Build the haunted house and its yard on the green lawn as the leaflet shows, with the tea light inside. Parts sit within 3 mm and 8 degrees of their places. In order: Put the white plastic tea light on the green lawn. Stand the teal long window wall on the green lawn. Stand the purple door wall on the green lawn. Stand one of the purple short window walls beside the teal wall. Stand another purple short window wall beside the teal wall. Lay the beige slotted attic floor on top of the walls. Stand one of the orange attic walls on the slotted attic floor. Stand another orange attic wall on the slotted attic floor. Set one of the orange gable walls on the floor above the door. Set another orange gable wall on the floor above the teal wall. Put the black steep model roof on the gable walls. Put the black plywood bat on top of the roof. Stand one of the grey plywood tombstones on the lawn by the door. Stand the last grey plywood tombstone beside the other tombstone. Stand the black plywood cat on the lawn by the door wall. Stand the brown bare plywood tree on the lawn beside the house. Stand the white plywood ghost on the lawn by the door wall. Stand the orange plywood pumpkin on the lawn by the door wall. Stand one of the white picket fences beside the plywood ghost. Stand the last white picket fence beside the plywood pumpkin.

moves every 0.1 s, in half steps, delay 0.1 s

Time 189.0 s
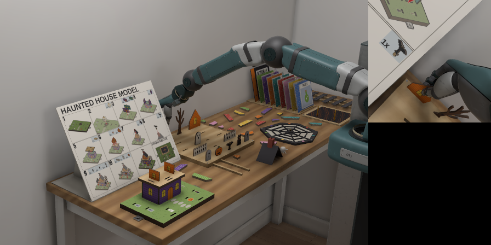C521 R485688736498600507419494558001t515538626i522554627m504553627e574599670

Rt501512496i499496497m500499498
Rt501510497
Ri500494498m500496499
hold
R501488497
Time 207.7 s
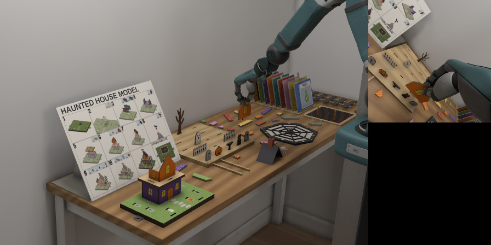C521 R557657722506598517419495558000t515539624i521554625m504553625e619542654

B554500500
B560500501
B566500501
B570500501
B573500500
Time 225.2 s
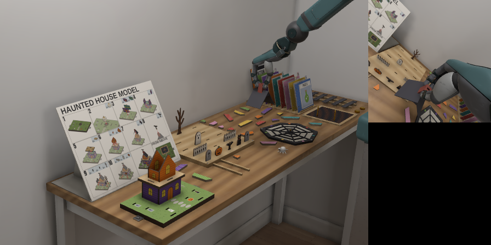C521 R572643733500600501422499563013t515530625i522558626m504558626e651537673

B534500501
B542500501
B549500501
B556500502
B561500502
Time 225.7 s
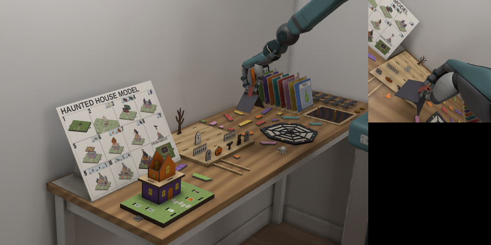C521 R561644718500600501422499562013t515530625i522558626m504558626e640537659

B566500502
B570500502
B573500502
B574500502
B575500502
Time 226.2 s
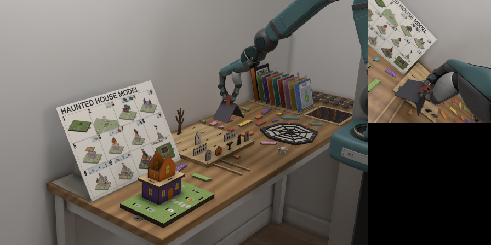C521 R539644690500600501422499562013t515530625i522558626m504558626e619537632

B574500503
B573500503
B570500502
B566500502
Rm501492497 B561500502
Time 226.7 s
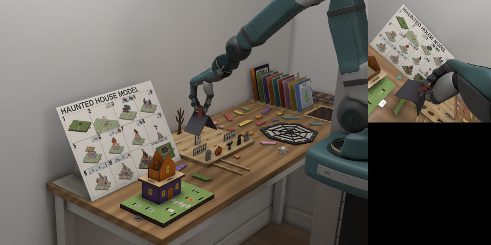C521 R515644660500600501421499561013t515530625i522558626m504558626e595537602

B556500502
B550500501
B543500501
B535500501
B526500501
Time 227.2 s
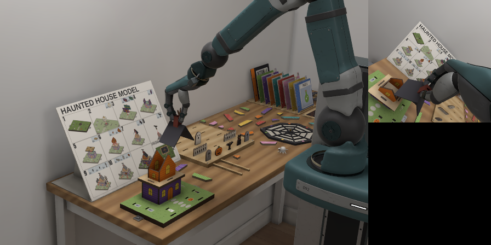C521 R498644637500600501421499561013t516530625i522558626m504557626e578537580

B518500501
B509500500
hold
hold
hold
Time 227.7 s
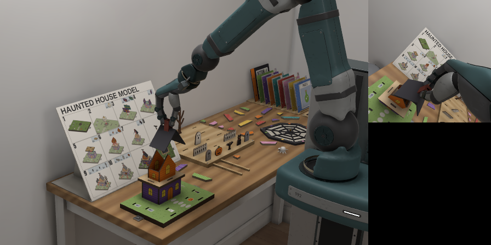C521 R493644630500600501421499561013t516530625i522558626m504557626e573537573

hold
R494518492504496503500
R491536487510490506500
R487546484513488507500
R487546484511490508500
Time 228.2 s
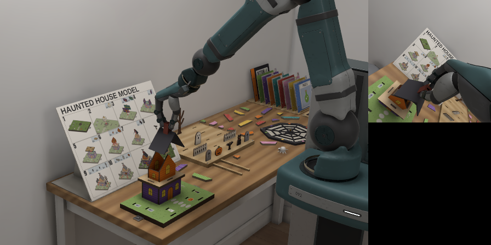C521 R492647629498600504419496558013t516530625i522558626m504557626e572538574

R491540487507494505500
R495530491504496503500
R498518496503498501500
R499510498
Rt500515496i499492497m500492496
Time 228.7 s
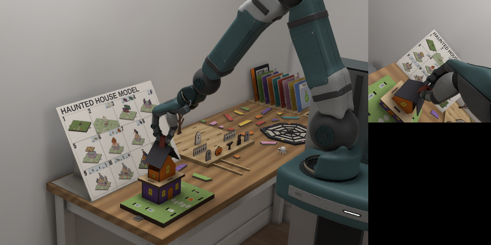C521 R490656627494599509416490553013t516530625i522558626m504557626e566540577

R500500500
R500500500500500500500
hold
hold
R499502498
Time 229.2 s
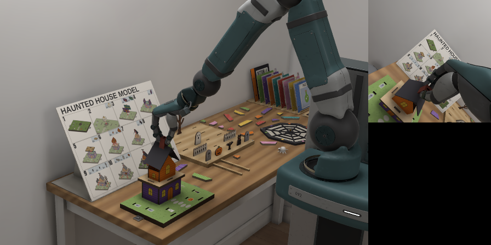C521 R490656627493599510416489553013t515530625i521558625m504557626e566540577

R499504498497500499500
R500506500
R500508500
R499506503500500500500
R496504505
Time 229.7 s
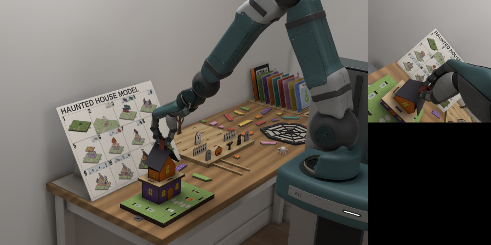C521 R490658627494599509416490553013t515530625i521558625m504557626e565540577

R496504505
R498508501
R500508500496500497500
R500508500495502494500
R499508503492502493500
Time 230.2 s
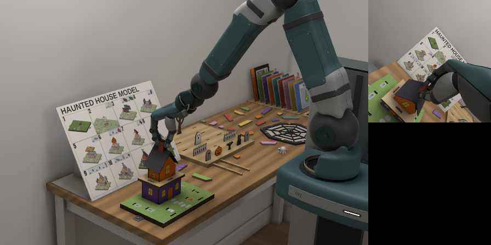C521 R489659627495600508416492554013t515530625i521558625m504557626e564541579

R497508504492504493500
R499506503
R498506501497502499500
R500506500
hold
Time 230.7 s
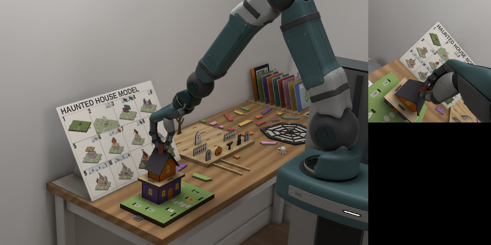C521 R489661628499600503417498556013t516530625i521558625m504557626e562542580

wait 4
Rt499511497i500495498m501494497
Rt500504499i500498499m500498499
Rt500499500i500501500m500501500
Rt500497500i500503500m500503500
Rt500495500i500505500m500505500
Rt500492500i500510500m500513500
Rt500496500i500508500m500510500
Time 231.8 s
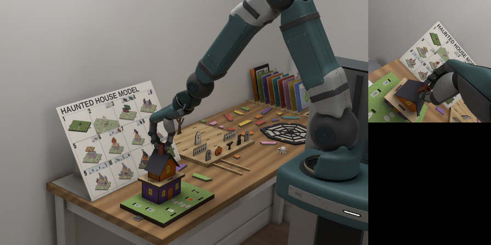C521 R489662628499600503417498556019t516526625i521561625m504560626e562543580

Rt500500499m500506500
Rm500501500
hold
R500496500
R500482500
R501468502
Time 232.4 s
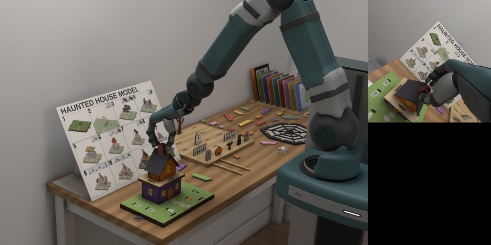C521 R489662628499600503417498556030t516524624i521569625m504570626e562542580

R501460502503498501500
R500460500505496502500
R502468499506496503500
R502480499
R500490500
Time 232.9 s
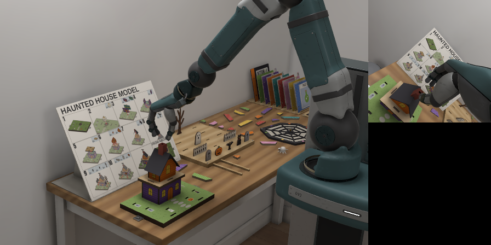C521 R489653628498600506416495554030t516524624i521569625m504570626e567539576

hold
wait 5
R499500498
hold
hold
hold
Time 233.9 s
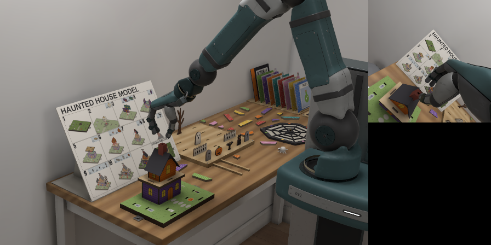C521 R489652628497600506416494554030t516524624i521569625m504570626e568539576

B498500500
B491500500
B481500500
B471500500
B461500499
B453500499
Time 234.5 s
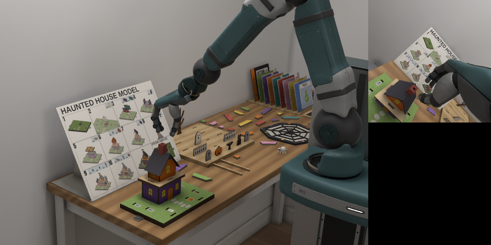C521 R493652633497600506416494554030t516524624i521569625m504570626e572539581

B445500498
B439500498
B433500498
B430500498
B428500498
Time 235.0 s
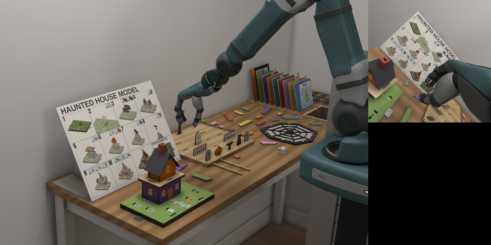C521 R511652656497600506416494554030t516524624i521569625m504570626e589539604

B427500498
B428500498
B430500498
B434500499
B439500499
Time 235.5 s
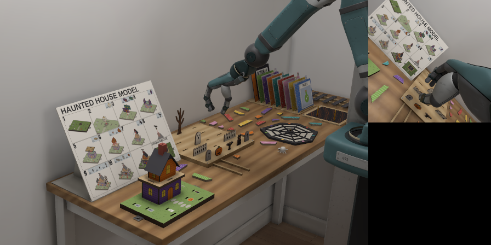C521 R534652686497600506417494555030t516524624i521569625m504570626e612539633

B445500499
B452500499
B461500499
B471500499
B481500499
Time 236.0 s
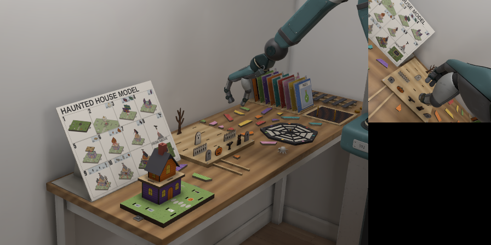C521 R551652708497600506417494555030t516524624i521569625m504570626e629539655

B491500500
hold
hold
hold
hold
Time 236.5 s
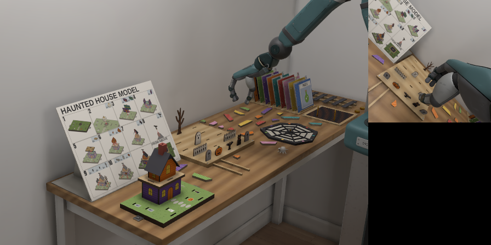C521 R554652712497600506417494555030t516524624i521569625m504570626e632539659

hold
hold
R496522505t499504501i500495500m500494500
R492548511
R487576518500502500500t500504500i500495500m500494500
